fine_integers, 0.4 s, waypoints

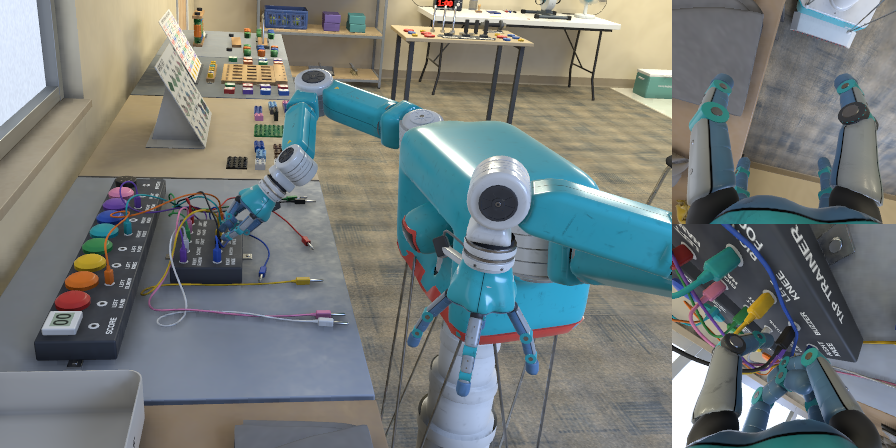R 490 -249 866, 71 4 -70, -6 100 -1, 26, tips 0 -24 123, -12 0 96, 0 15 123, 18 0 75. L 234 458 1025, 0 0 -100, -50 -87 0, 126, tips 0 73 123, 73 0 123, 0 -73 123, -73 0 123. Base. Camera 577 1105 1506, -22 -89 -41, -98 21 6
48980,-24854,86597,-736,23439,220,2569,0,-2400,12289,-1157,0,9584,0,1509,12306,1765,0,7541,23399,45815,102524,30320,-8156,-39,12610,0,7273,12312,7278,0,12309,0,-7277,12310,-7279,0,12309,0,0,0

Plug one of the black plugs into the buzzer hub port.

50152,-25107,86597,-896,23406,254,2679,0,-2501,12293,-1792,0,8397,0,1497,12309,1728,0,7975,23350,45781,102545,30393,-8018,-41,12610,0,7273,12312,7279,0,12309,0,-7277,12310,-7280,0,12308,-67,-2,4
